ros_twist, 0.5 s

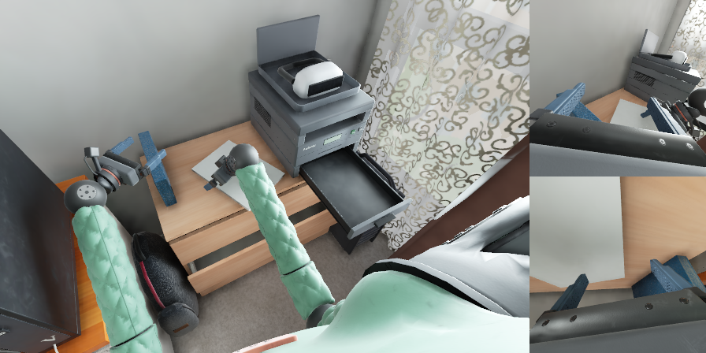R 743 -174 57, 52 29 -80, -49 87 0, 110. L 787 11 245, 61 -79 -7, -79 -61 -2, 110. Camera 127 -36 801, 56 -30 -77, -46 -89 0

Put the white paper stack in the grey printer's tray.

right_twist: {linear: {x: 0.013, y: -0.063, z: -0.017}, angular: {x: 0.02, y: -0.01, z: 0.00}}
right_gripper: {position: 0.110}
left_twist: {linear: {x: 0.000, y: 0.000, z: 0.000}, angular: {x: 0.00, y: 0.00, z: 0.00}}
left_gripper: {position: 0.110}
